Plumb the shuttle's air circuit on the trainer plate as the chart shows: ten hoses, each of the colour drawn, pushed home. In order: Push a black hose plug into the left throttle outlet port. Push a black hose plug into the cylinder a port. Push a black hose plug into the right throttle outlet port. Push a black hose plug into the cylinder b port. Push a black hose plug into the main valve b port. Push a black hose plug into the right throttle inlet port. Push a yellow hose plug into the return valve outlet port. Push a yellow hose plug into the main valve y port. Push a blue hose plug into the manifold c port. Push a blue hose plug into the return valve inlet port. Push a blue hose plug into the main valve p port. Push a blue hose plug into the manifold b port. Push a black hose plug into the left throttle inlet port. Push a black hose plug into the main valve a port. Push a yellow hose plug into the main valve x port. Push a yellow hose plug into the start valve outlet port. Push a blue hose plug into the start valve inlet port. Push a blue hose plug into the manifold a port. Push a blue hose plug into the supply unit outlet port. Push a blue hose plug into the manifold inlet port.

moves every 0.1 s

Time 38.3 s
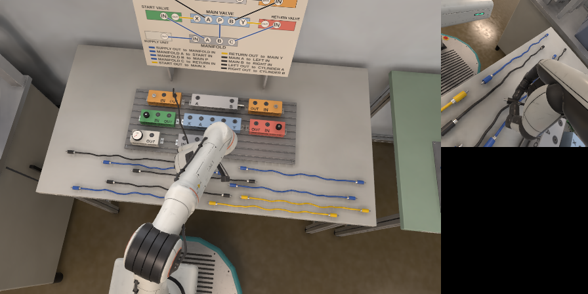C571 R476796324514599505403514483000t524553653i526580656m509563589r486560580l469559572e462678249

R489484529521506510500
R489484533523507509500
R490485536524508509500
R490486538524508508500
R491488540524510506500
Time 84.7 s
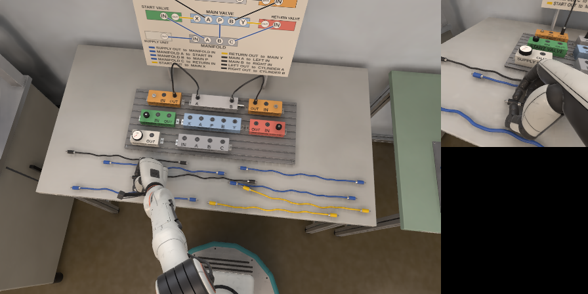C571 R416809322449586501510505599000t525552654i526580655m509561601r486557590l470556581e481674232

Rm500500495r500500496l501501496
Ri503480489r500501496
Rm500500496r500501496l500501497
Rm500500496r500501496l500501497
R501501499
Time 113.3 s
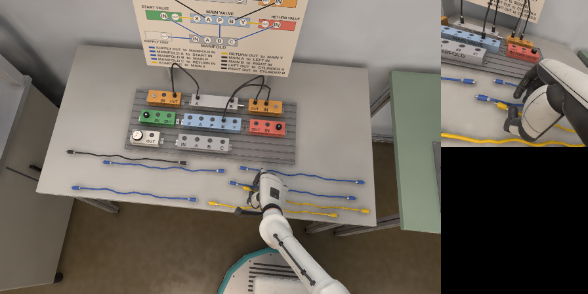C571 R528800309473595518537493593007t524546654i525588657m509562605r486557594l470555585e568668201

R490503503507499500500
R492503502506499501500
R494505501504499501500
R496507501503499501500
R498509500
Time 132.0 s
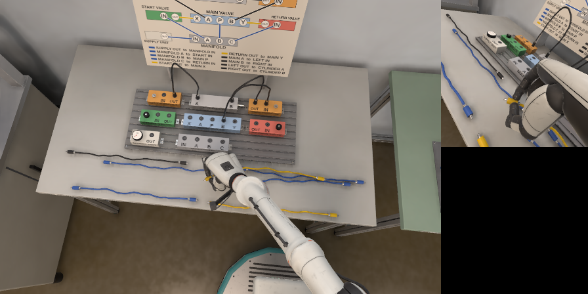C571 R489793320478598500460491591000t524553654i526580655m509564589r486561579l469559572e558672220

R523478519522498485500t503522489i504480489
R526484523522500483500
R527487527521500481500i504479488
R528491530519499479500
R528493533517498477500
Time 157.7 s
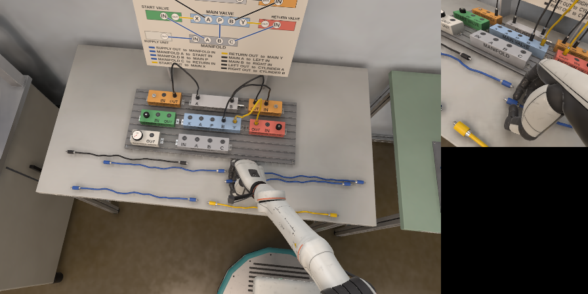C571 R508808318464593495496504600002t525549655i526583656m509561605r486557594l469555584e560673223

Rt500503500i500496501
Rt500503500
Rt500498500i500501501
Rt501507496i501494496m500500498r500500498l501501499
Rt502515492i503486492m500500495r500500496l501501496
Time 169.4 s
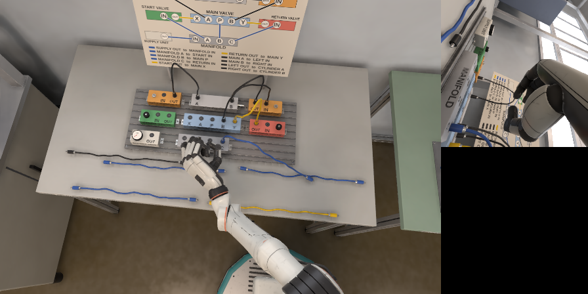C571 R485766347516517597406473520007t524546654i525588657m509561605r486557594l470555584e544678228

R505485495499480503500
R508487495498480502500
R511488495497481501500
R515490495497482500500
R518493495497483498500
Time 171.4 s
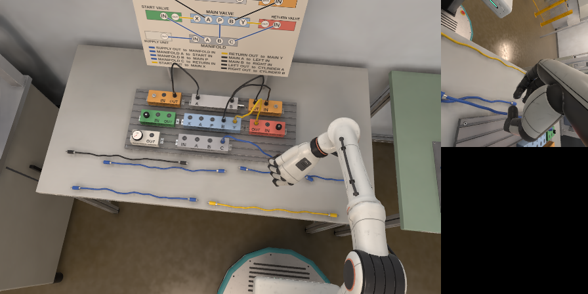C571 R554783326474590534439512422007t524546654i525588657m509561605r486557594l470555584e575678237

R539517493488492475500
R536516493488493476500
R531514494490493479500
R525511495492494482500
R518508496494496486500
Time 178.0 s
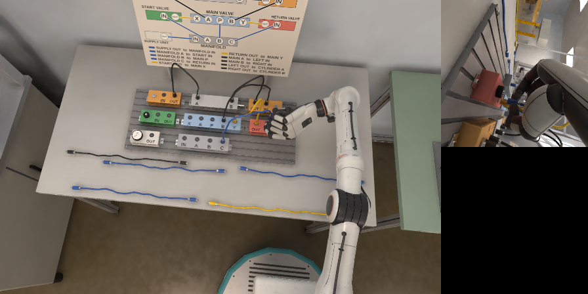C571 R542788373421545541452495412000t524552654i526579656m509564589r485560579l469559572e587731279

R500505500
R500506499
R500505499
R501504499
R501504500
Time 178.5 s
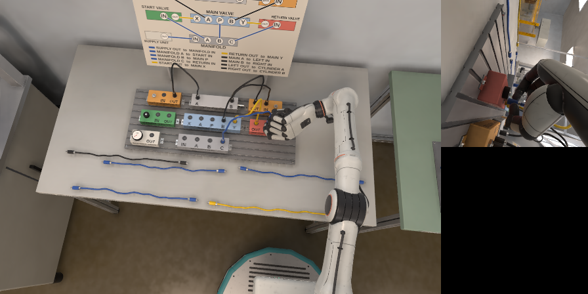C571 R542790374421545541452495413000t524552654i526579656m509564589r485560579l469559572e587733280

R501506501
R502508501
R502509501
R502511501
R502512501
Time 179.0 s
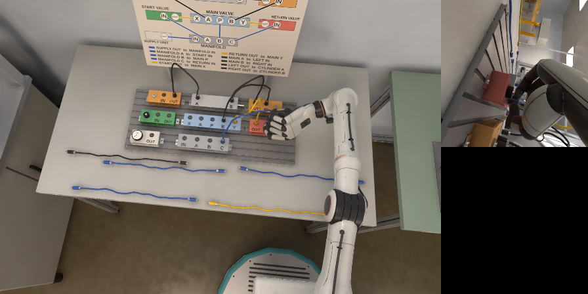C571 R543792374421545541452495413000t524553653i526580656m509564589r485560579l469559572e587736280

R502512501
hold
hold
R501509500
hold
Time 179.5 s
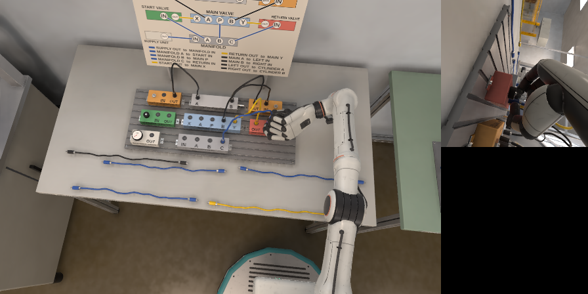C571 R543793374421545541451495413000t523554653i526582657m509564589r485560579l469559572e587737281

hold
R501505500
R501502500
R501499500
R501497499
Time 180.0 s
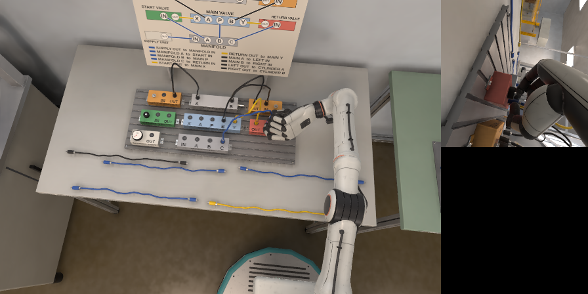C571 R543793374421546541451494413000t524554653i526581657m509564589r485560579l469559572e587736280

R501497499
hold
hold
Rt503518491i505479488m500500501r500501501l500500501
Rt501508496i502489494m500498507r500500504l500500504
Rt500497500i500502498m500501510r500497512l501498507
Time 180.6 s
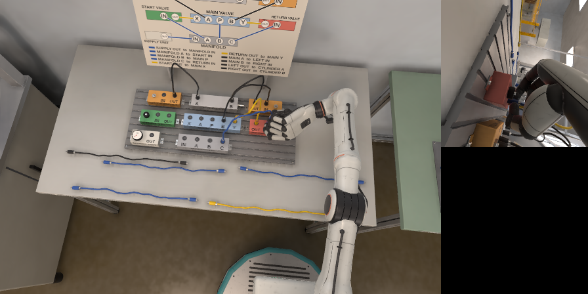C571 R543793374421545541452494413000t524553654i526581657m509563593r486560582l468559575e587736280

Rt500493501i499506500m500499513r500498508l501497506
Rt500492501i499506500l501498504
R500498499i499505500r500500503l500500502
Rt500498500i500501500m500500503l500500502
Rr500500503l500500502
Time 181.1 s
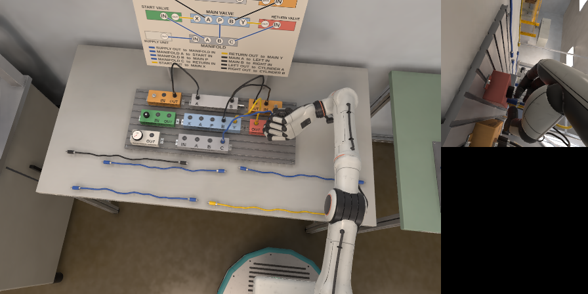C571 R543792375421545541452495413009t524545654i525589657m509562605r486558592l469557581e587736280

R505496497500501500500t500501500r500500502l501500502
R513489492i500499500r500499502l501500502
R519482488498502500500
R519477487494504500500l500499501
R514474487489508500500l500499501
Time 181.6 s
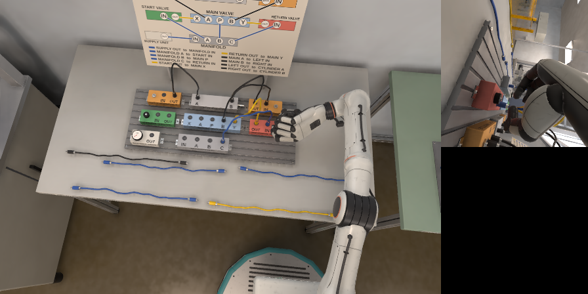C571 R550784370423547543447489416008t524546654i525588657m509562605r486557594l469556583e590726277

R507472488485513500500
R503471488483516500500l501499501
R501472488481516500500
R500473488481517501500
R499475489481518501500
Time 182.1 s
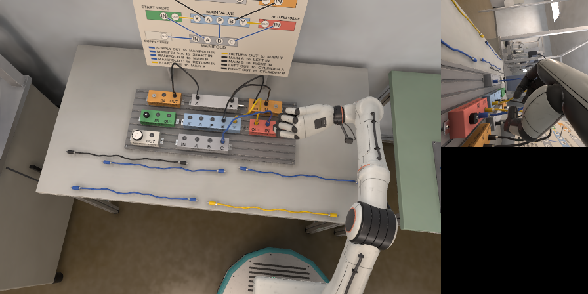C571 R552771365437562546424464445008t524546654i525588657m509562605r486557594l470555585e590705265

R499476488482519501500
R499479488482519502500
R499482487482519503500
R498484488483519503500
R497486487484519504500
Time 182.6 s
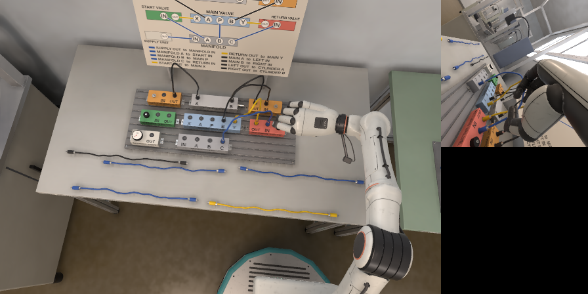C571 R552761358450575543415449491008t524546654i525588657m509562605r486557594l470555585e586688249

R496489487484520504500
R496492487483520504500
R495494487484519505500
R495497487484519506500
R495500486484520506500
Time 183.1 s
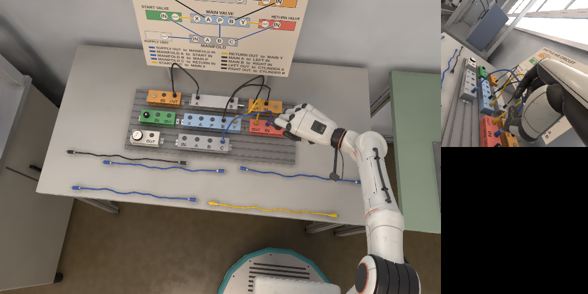C571 R550759351457583534427445540008t524546654i525588657m509562605r486557594l470555585e581677234

R494504486484520506500
R493506485485519506500
R493510486485520507500
R493512486485520507500
R491515485485519506500
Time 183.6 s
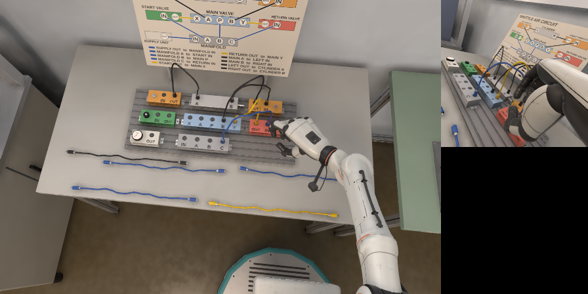C571 R546765344456586525457455579008t524546654i525588657m509562605r486557594l470555585e575672220

R491518485484519506500
R490523484484520507500
R489526484484520507500
R488529484484520506500
R488533484484520505500
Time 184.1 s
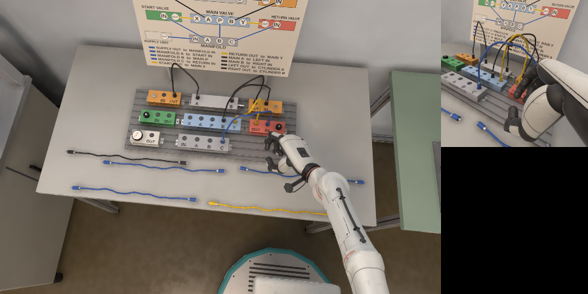C571 R539780335451586516496480598008t524546654i525588657m509562605r486557594l470555585e572670213

R488534484484518504500
R488534485485516503500
R489529488488514502500
R492523490491511501500
R495515493494507500500
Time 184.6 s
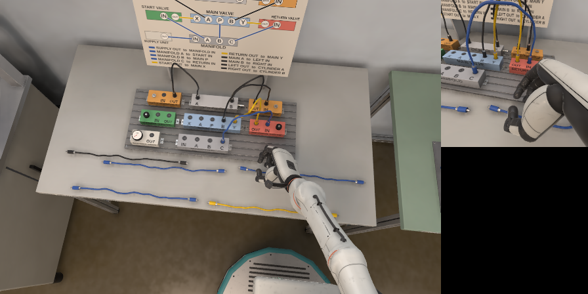C571 R534796328449586509524504597008t524546654i525588657m509562605r486557594l470555585e569670215

R498507496
hold
R501499499500499500500
hold
hold
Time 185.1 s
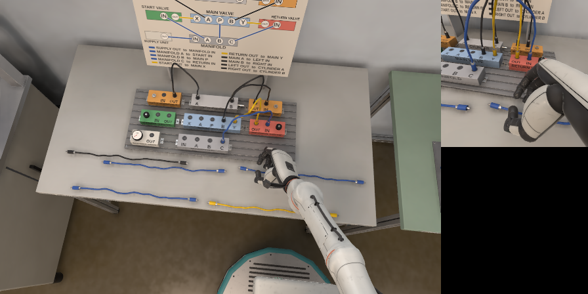C571 R533797328449586508524505597008t524546654i525588657m509562605r486557594l470555585e568670216

hold
R498500500501500501500
R495501501502499501500
R493502501502499501500
R492502501503499502500
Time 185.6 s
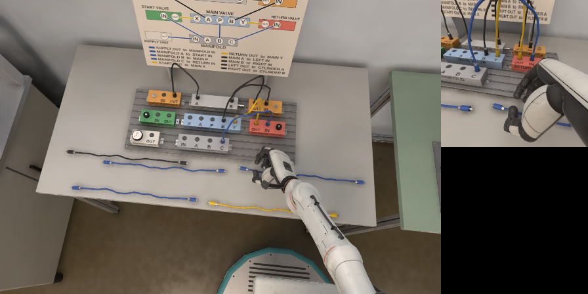C571 R531798328448585509523503597008t524546654i525588657m509562605r486557594l470555585e568671217

R490503500505499502500
R489504501506499501500
R488503502506499499500
R489503502506500498500
R490503500506500498500
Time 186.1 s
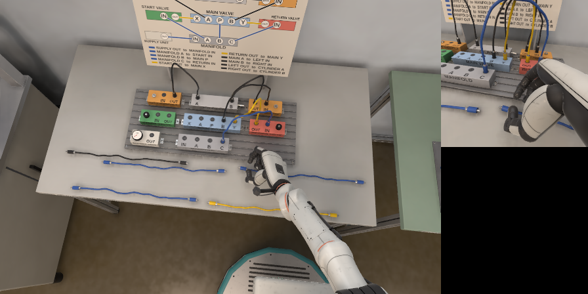C571 R524800330449584518521493597008t524546654i525588657m509562605r486557594l470555585e566672221

R492503500505500497500
R494503501504501497500
R495504500503501498500
R497508499502500499500
R499511499
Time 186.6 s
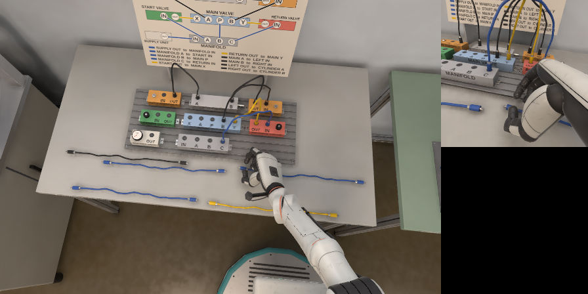C571 R521804330452585522521486597008t524546654i525588657m509562605r486557594l470555585e563673223

R500512498
R500510497
R499506494
R498502490
R498499488
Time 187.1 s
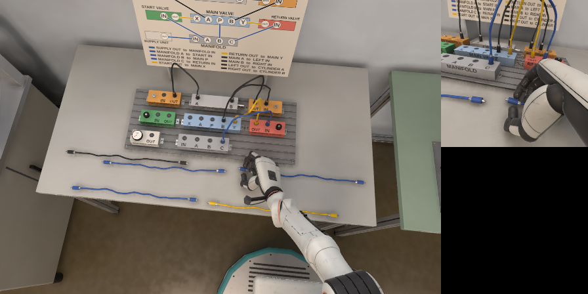C571 R520807327452585523521486597008t524546654i525588657m509562605r486557594l470555585e562674226

R499499489
R499500492
R499500495498500501500
R500500497496500502500
R501501499495500503500
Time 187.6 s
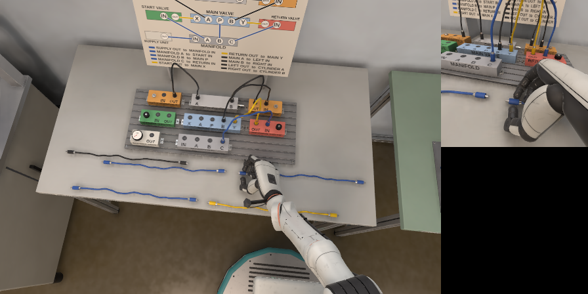C571 R520808324451585520522490597008t524546654i525588657m509562605r486557594l470555585e563673224

R501502500493499503500
R501503501492499502500
R501503500492500501500
R501503500494500500500t500500501
R501503500496500500500
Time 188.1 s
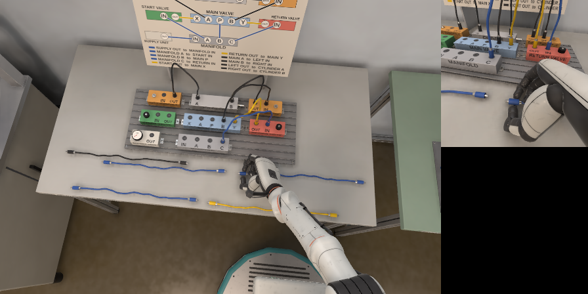C571 R520808325449585509521503598007t524546655i525587656m509562605r486557594l470555584e563673225

R501504499497500500500l500501501
R501504499498500500500
R501504498t500505500i500496501
hold
hold
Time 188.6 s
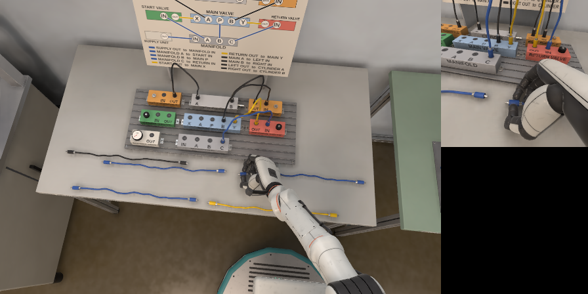C571 R520808325449586508521504598001t525550655i526583656m509562605r486557594l470556585e563673225

Rt499503500i500496501
Rt500499499i500500501
Rt500507496i501492497m500500498r500501498l500500498
Rt502517491i503484491m500499495r500500496l501500496
Rt503523489i504479488r500500496
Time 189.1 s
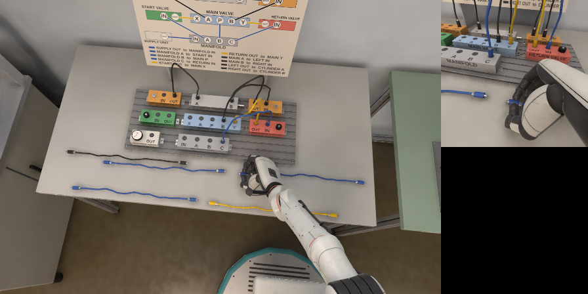C571 R520809325450586507521504598000t525552654i526580655m509562602r486557591l470556582e563673225

Rt503522489m500500495r500500496l501501496
Rm500500495r500500496l501501496
Rt502522488i504480489r500500496
Rm500500496r500501496l500501497
Rm500500496r500501496l500501497
